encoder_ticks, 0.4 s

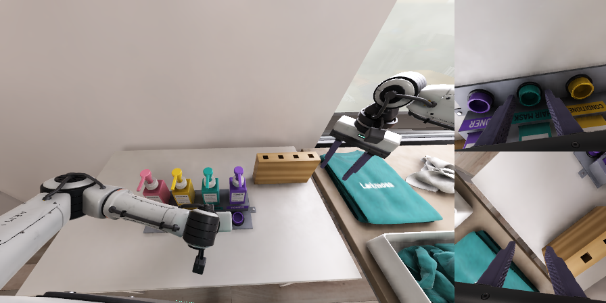R joints 97 55 -97 94 -86 89 -101, 490 -310 197, 0 0 -100, 65 76 0, 56. L joints 57 28 -97 125 29 -97 105, 363 85 31, 42 6 -90, -13 99 0, 56. Torso joints 393. Base. Camera 151 8 585, 71 7 -71, 10 -100 0
3153,2671,949,3118,1069,3061,903,56,2691,2363,949,3469,2375,945,3248,56,393,0,0,2048

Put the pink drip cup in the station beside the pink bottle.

3152,2671,949,3118,1068,3060,903,56,2783,2397,1043,3585,2578,866,3259,56,394,0,0,2048
